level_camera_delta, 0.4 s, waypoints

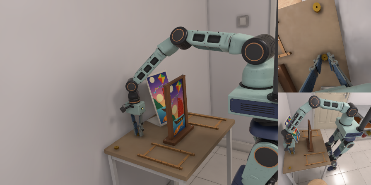R -86 681 1335, 0 100 0, -79 0 61, 23. Base. Camera 703, -4 32 95, 99 12 0

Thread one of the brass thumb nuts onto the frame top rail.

R500487500500500500477
